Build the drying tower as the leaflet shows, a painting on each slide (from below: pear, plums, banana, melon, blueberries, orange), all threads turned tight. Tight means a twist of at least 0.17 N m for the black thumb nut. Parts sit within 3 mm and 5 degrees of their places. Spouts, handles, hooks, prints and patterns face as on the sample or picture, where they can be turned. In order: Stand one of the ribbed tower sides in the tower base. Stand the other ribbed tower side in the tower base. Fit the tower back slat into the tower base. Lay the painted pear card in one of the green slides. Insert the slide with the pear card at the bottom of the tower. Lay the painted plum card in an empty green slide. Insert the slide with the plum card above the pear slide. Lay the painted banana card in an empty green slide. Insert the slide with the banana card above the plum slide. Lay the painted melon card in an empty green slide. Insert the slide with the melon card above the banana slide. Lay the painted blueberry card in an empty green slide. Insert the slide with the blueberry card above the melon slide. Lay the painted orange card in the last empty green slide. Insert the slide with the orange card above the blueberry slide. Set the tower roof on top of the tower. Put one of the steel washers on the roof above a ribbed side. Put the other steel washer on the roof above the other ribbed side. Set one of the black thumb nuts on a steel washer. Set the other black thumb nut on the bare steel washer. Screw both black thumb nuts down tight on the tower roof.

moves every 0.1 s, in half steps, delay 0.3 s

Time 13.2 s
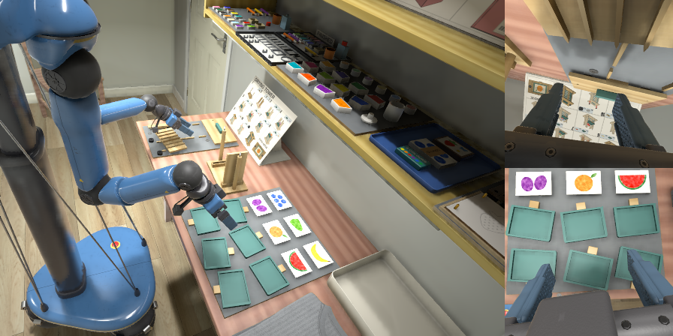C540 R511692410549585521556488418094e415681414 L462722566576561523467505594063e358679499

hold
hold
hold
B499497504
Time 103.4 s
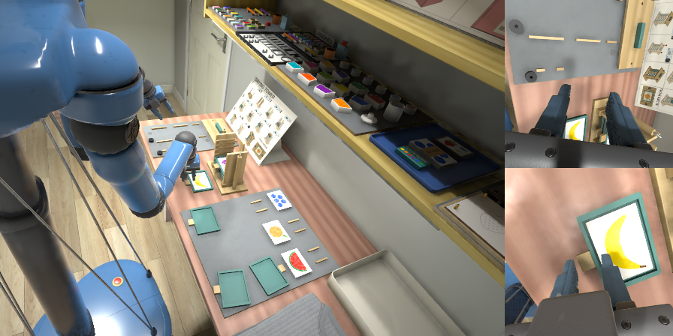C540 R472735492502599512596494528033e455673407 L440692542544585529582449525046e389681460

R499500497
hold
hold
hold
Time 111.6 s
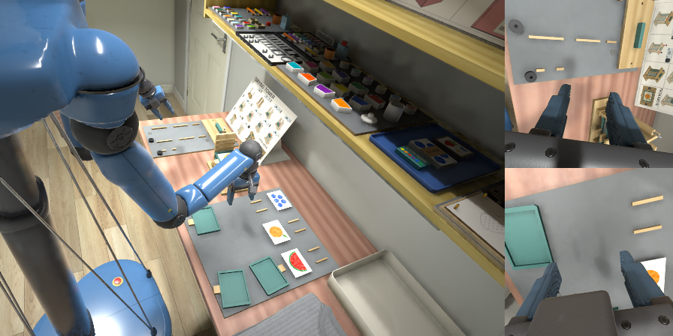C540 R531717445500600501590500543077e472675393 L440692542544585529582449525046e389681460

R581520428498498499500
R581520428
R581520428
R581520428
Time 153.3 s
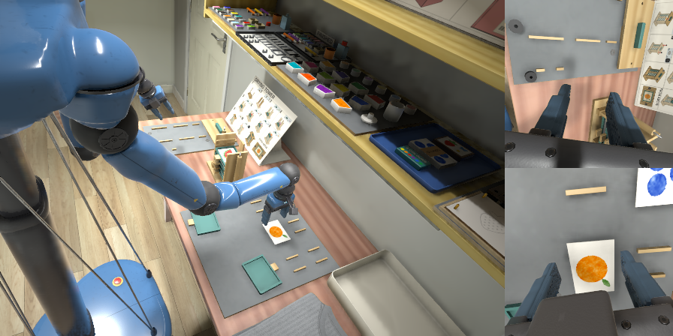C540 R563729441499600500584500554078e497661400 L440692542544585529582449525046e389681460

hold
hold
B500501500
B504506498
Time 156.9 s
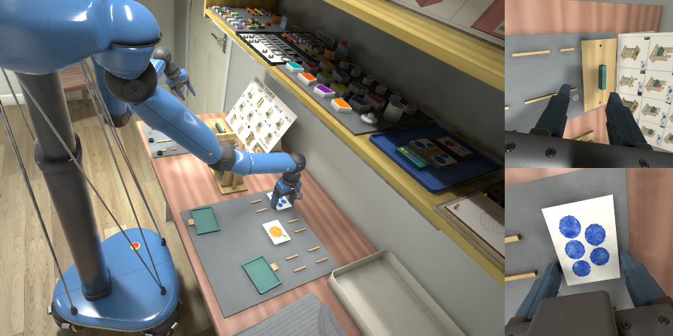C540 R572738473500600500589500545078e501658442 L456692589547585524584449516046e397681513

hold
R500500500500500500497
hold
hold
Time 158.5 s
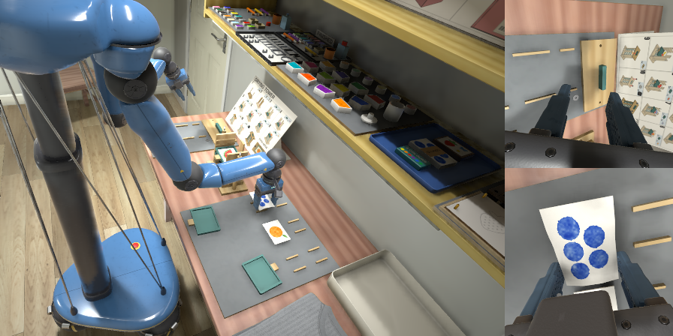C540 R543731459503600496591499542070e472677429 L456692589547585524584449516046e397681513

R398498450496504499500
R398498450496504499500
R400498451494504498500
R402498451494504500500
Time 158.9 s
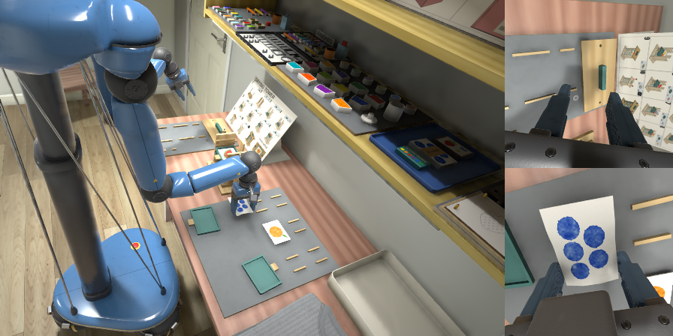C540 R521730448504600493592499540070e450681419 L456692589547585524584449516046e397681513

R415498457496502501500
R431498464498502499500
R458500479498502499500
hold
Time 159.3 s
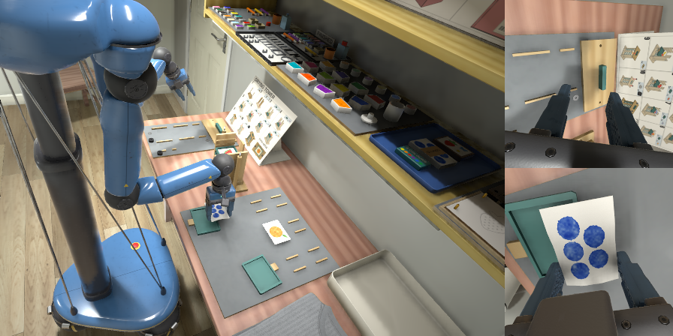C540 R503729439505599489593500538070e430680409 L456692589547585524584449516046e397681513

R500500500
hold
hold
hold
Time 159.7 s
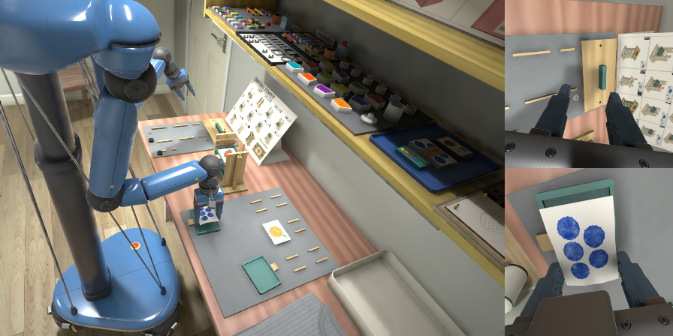C540 R497729436505599489593500537070e424678406 L456692589547585524584449516046e397681513

hold
R500502500 L500494500
R500502500e498486499 L500486500e500486500
Re498476499 L500480500e499476498
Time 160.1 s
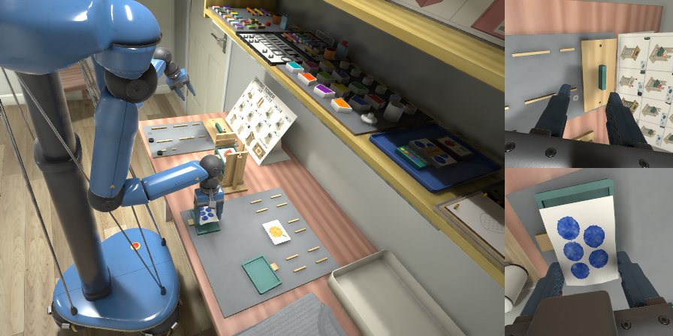C540 R497730436505599489593500537070e424678406 L456692589547585524584449516046e397681513

Re498470499 L500476500e499470498
Re498468499 L500470500e500470500
Re500464500 L500464500e500464500
Re500462500 L500462500e500462500
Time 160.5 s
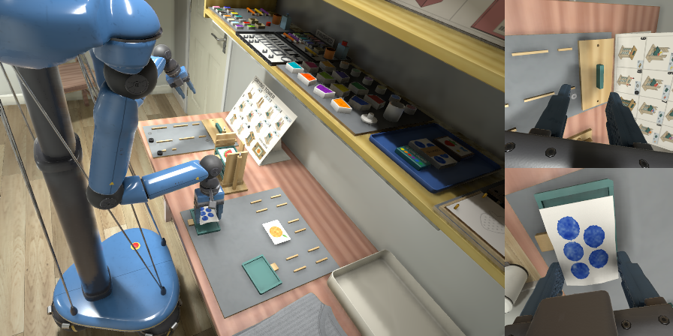C540 R498730436505599488593500537070e424674406 L456688589547585524584449516046e397677513

Re502460501 L500460500e500460500
Re502460501 L500460500e500460500
Re504462501 L500462500e499460498
Re504464501 L500464500e499464498
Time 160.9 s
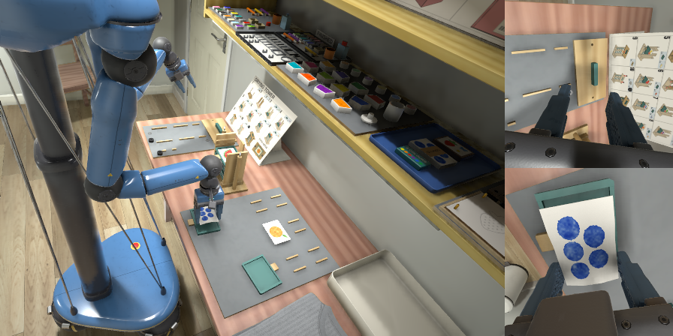C540 R497730436505599488593500537070e424666406 L456678589547585524584449516046e397669513

Re504468501 L498466499e500466500
R500498500e504472501 L500470500e500472500
Re504478501 L500476500e500476500
L500484500e500484500
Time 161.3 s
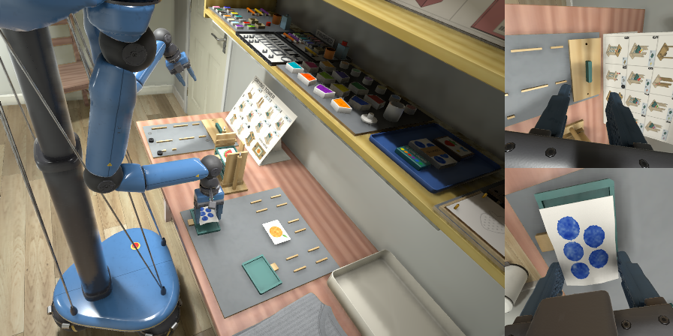C540 R497730436505599488593500537070e425658406 L456671589547585524584449516046e397661513

L500490500e500490500
hold
hold
R499516502
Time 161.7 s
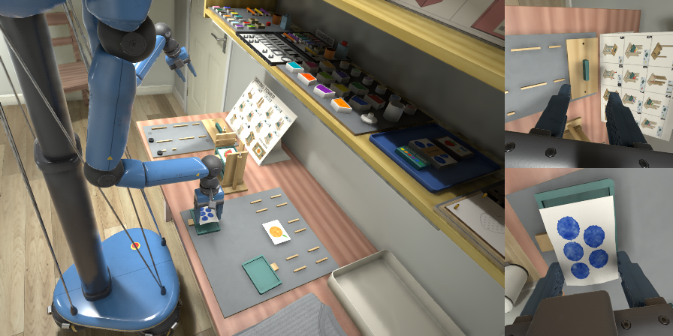C540 R498730436505599489593500537070e426654407 L456667589547585524584449516046e397657513

R499534502
R499532502
R500520500500500500506
R500510500
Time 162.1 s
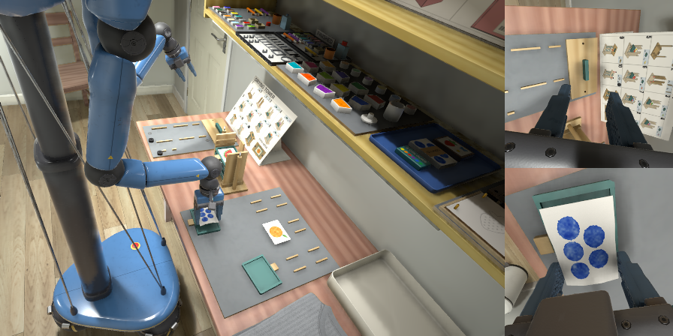C540 R497734437505599488593500537070e427654407 L456667589547585524584449516046e397657513

hold
hold
hold
hold
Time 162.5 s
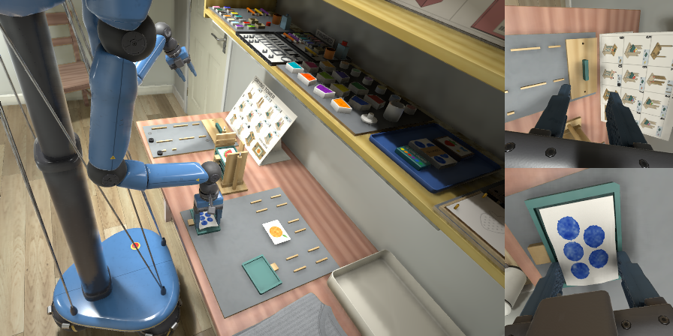C540 R497737437505599488593500537076e428654407 L456667589547585524584449516046e397657513

R483482501504500501500
R461468503510500503460
R436478505515500507460
R423496506519500508460
R449502503513500504460
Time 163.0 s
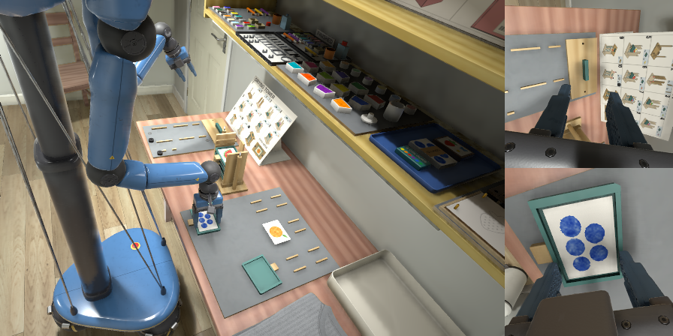C540 R493733437504600492593500537076e423653405 L456667589547585524584449516046e397657513

R483500501504500501471
R499500502
hold
hold
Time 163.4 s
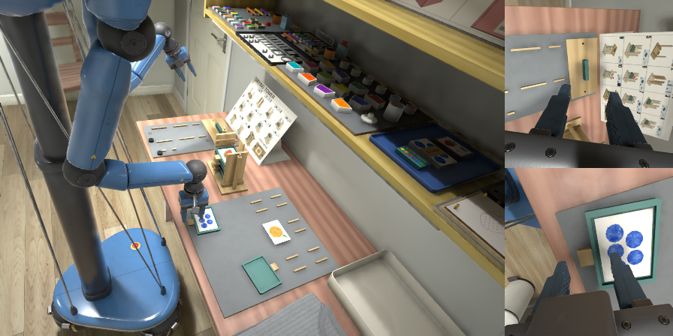C540 R482732438501600501593499537039e416650400 L456667589547585524584449516046e397657513

hold
hold
R498514499
R499526498
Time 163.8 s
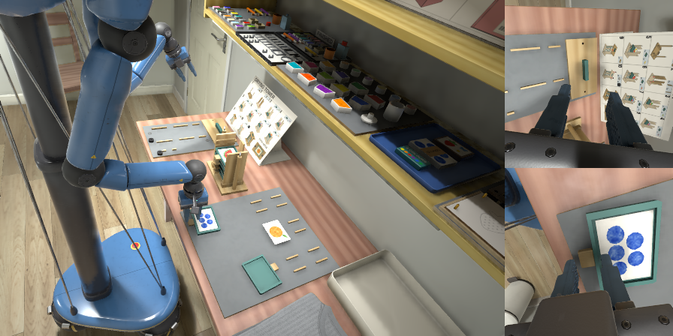C540 R483733438500600500593500537031e416650400 L456667589547585524584449516046e397657513

R499526498
R500520500
R500512500
hold
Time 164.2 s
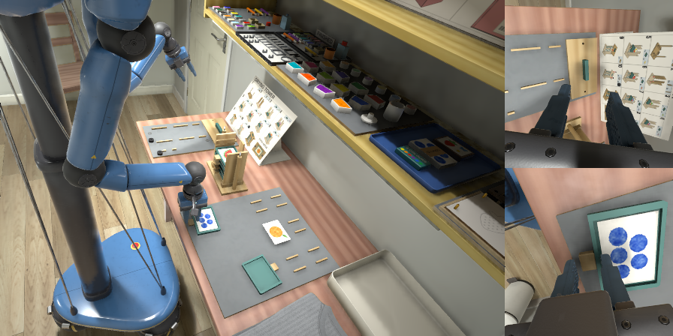C540 R482737438500600500593500537031e417650401 L456667589547585524584449516046e397657513

R498502499
R498502499499500502489
hold
hold
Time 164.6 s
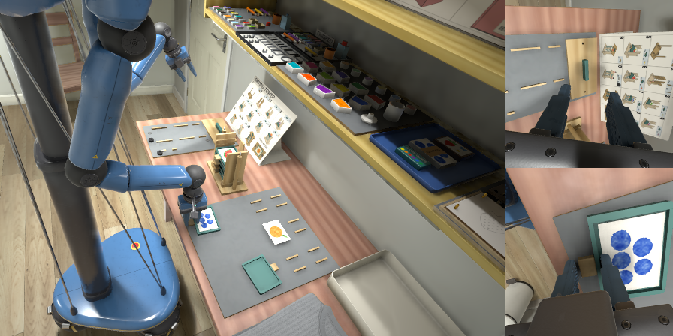C540 R483738438501600500593499537031e417651401 L456667589547585524584449516046e397657513

hold
hold
R498502499500500500495
hold
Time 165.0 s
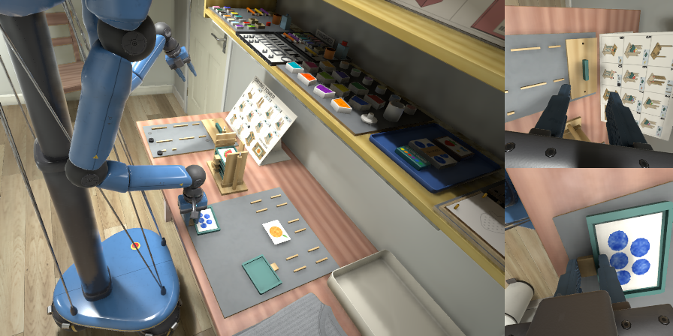C540 R483738438500600500593500537025e417651401 L456667589547585524584449516046e397657513

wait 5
R496478505
R495454517
R493444550
R488444580
R486446594499498502500
R485446596
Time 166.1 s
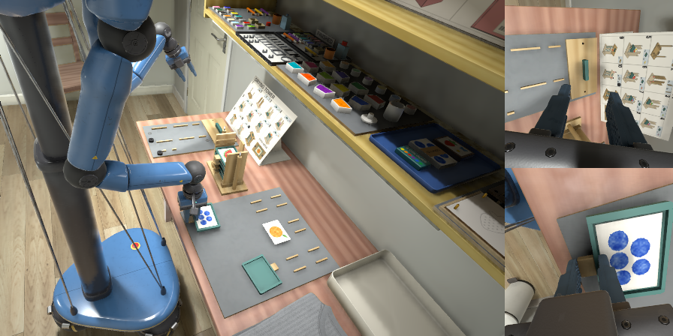C540 R482732441500600500593500537025e419650398 L456667589547585524584449516046e397657513

R485446598
R485446598502498501500
R485446598
R485446596
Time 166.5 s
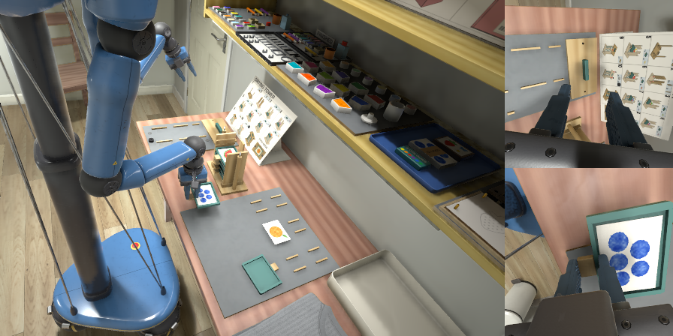C540 R478718464500600499593500537025e433654399 L456667589547585524584449516046e397657513

R485446596
R489450591500498500500
R505472566
R517496539
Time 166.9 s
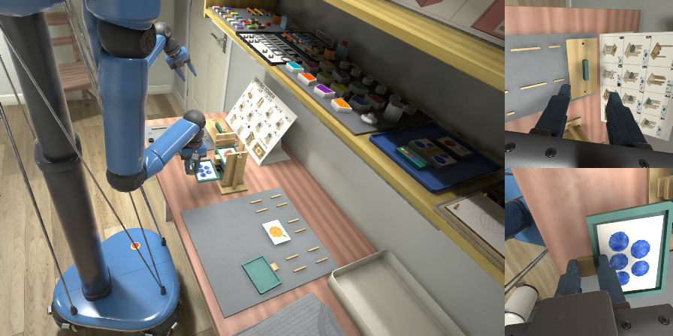C540 R475708483500600500592500538025e444656412 L456667589547585524584449516046e397657513

R514504515
R506502502
hold
hold
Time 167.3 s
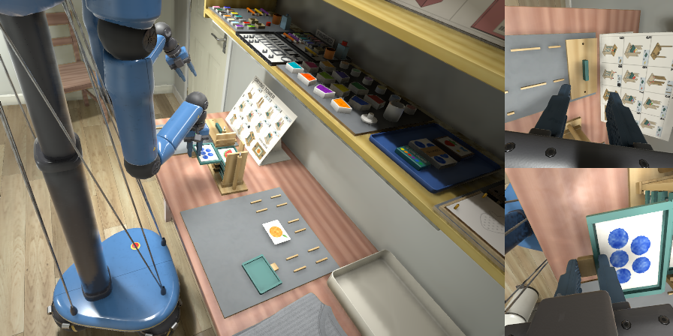C540 R477703496500600500592500539025e447656422 L456667589547585524584449516046e397657513

R505500504
R514500509502498501500
R535500515
R554502521
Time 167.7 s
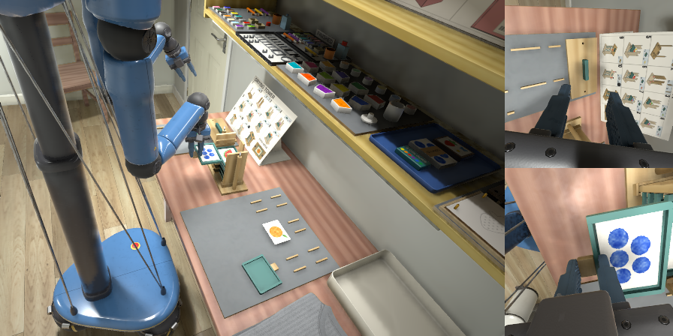C540 R477704495500600500592500539025e448656422 L456667589547585524584449516046e397657513

R567500527
R570500530
R563500528
R550498522
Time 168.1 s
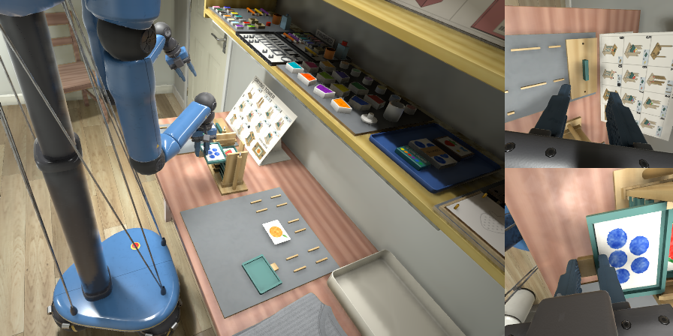C540 R486704499500600501592500540025e452656429 L456667589547585524584449516046e397657513

R528498511
R508498502
L499498498
hold
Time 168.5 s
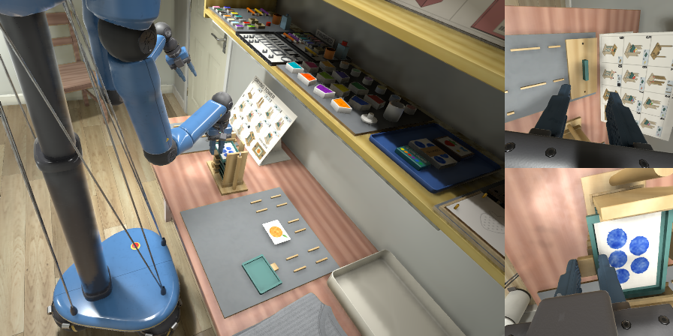C540 R499704505500600501592500540025e458654437 L456667589547585524584449516046e397657513

R500500500
hold
hold
R502502501
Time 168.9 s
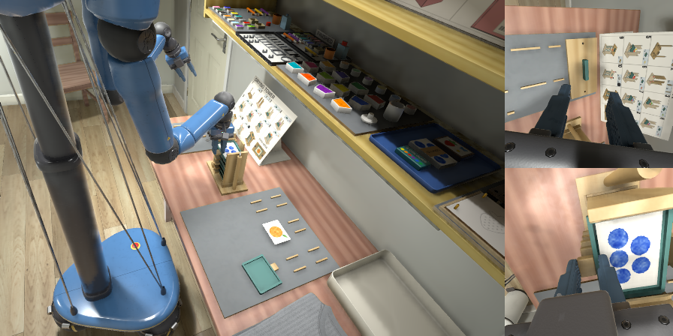C540 R499704505500600501592500540025e457654437 L456667589547585524584449516046e397657513

R502504501500500500510
R502502501500500500506
hold
hold
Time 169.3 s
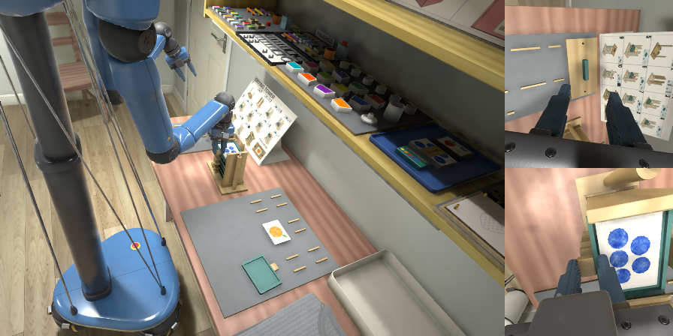C540 R499704505500600501592500540025e458654437 L456667589547585524584449516046e397657513

hold
hold
R498498501500500500503
R498496501
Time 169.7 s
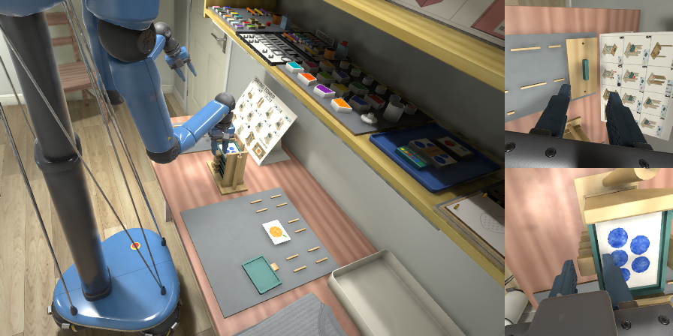C540 R500705505500600501592500540031e458654437 L456667589547585524584449516046e397657513

R499498502
R499504502
R500506500
R501504498
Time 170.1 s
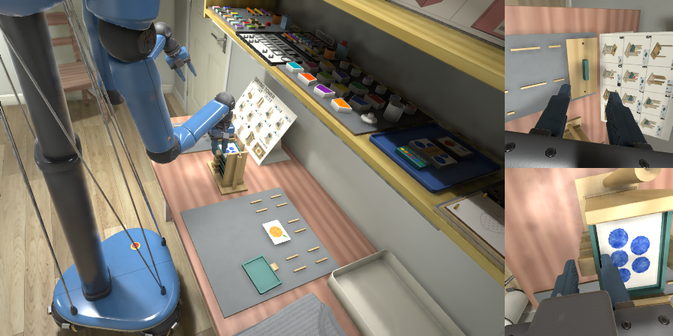C540 R499704505500600501592500540031e458654437 L456667589547585524584449516046e397657513

R501502496
R504502495
R504494495
R501482496
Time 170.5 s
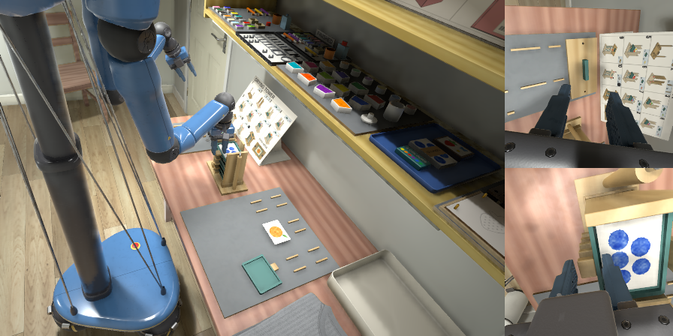C540 R499705505500600501592500540034e458654437 L456667589547585524584449516046e397657513

R482478490
R453484477
R451488454
R482484430
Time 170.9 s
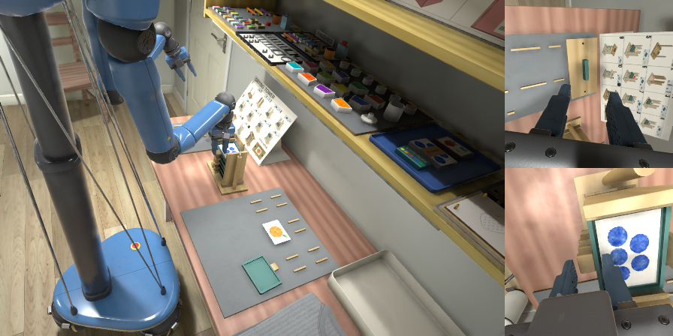C540 R499702504500600501592500540034e457654436 L456667589547585524584449516046e397657513

R514480412
R535480406
R547486408498498499540
R554496412498498499540
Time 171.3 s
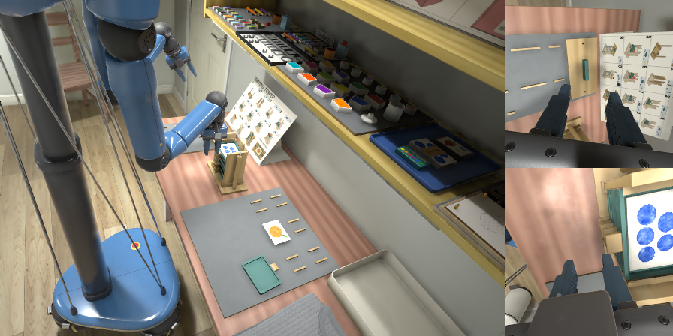C540 R494698490500600501592499540034e450656424 L456667589547585524584449516046e397657513

R562510421498498499540
R570524429498498499540
R576536437498496499537
R583544442
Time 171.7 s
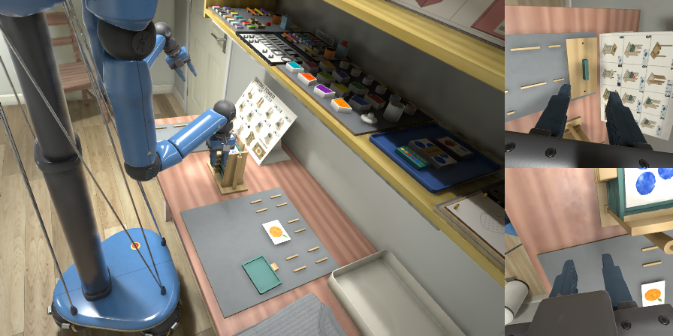C540 R505698470500600501591500541041e447657418 L456667589547585524584449516046e397657513

R586548445498498499500
R588546445498498499500
R589546448499498498500
R589546448499498498500
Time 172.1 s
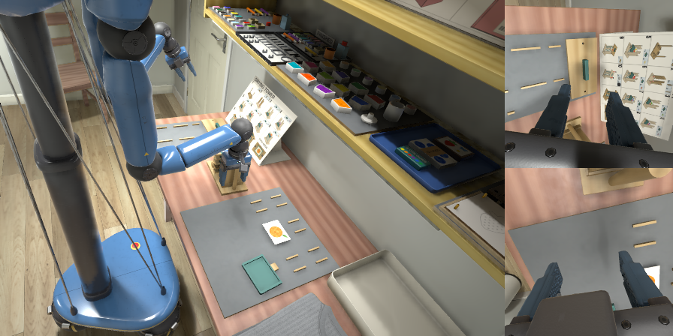C540 R520705458499600501590500543078e452656421 L456667589547585524584449516046e397657513

R589546448
R589544448501498498500
R589544448
R589546450
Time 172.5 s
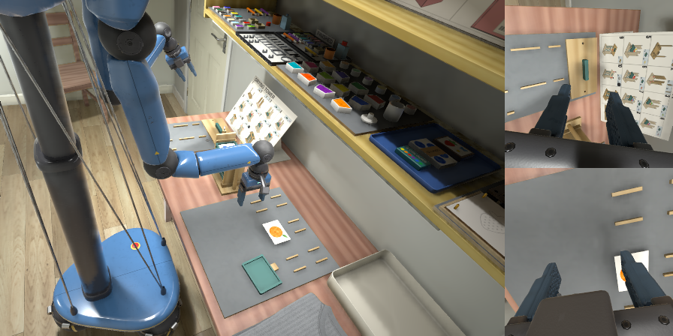C540 R542717445499600500590500544078e465654423 L456667589547585524584449516046e397657513

R583540454498498499500
R569532460
R546520474
R520508489
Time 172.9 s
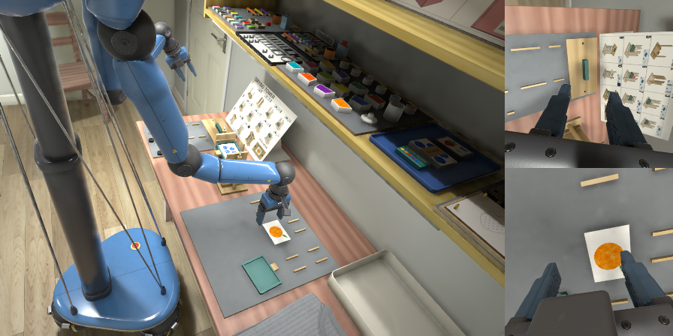C540 R560727434499600500589501545078e484648423 L456667589547585524584449516046e397657513

hold
hold
hold
hold
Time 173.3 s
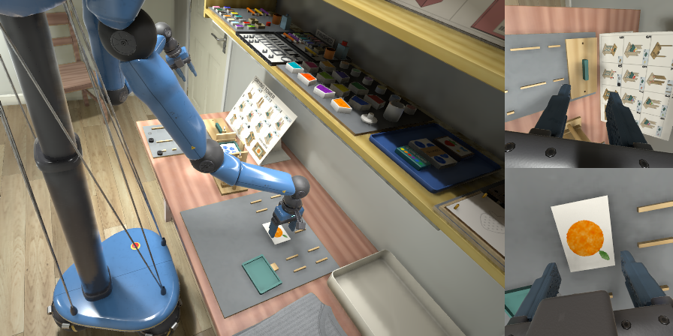C540 R566730431499600500589500545078e492644422 L456667589547585524584449516046e397657513

hold
R502502501
hold
hold
